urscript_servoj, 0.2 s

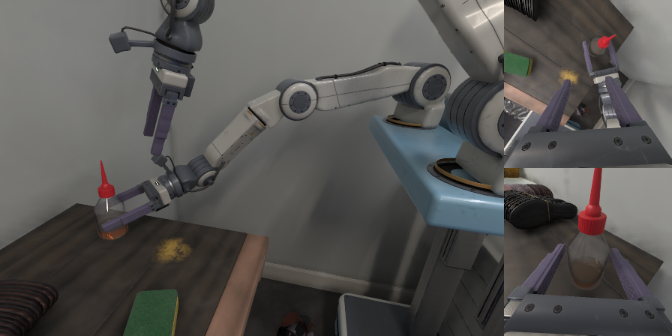R joints -22 91 45 138 39 29, 955 195 748, 66 71 -24, 74 -68 0, 80. L joints 0 30 93 0 36 -137, 821 189 939, 34 0 -94, 64 -73 23, 60. Torso joints 635. Camera 531 640 1099, 19 -90 -39, -97 -23 4
servoj([-0.3819, 1.5882, 0.7899, 2.4094, 0.6734, 0.4982]) # right
rq_move(0) # right
servoj([0.0076, 0.5301, 1.6317, -0.0002, 0.6321, -2.3946]) # left
rq_move(64) # left
set_torso([0.635])

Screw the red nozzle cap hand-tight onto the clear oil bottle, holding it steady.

servoj([-0.3681, 1.5176, 0.9492, 2.4580, 0.7465, 0.4204]) # right
